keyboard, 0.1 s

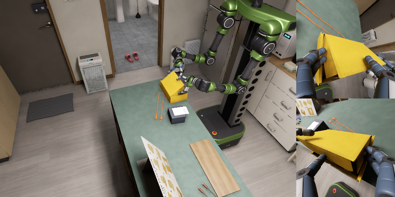R 210 1099 1431, -37 63 -68, -73 26 64, 94, tips 0 -57 146, 12 55 147, -12 53 147. L 237 1083 1280, -69 65 32, -14 -55 82, 95, tips 0 57 145, 12 -56 147, -12 -55 147. Base. Camera 2064, -1 69 72, 100 2 0

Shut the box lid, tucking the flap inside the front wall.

R> f3 w3 i2 j3 x9 thumb 0 1 -1 middle 0 -2 0 L> d2 f3 s3 k3 e2 j1 x1
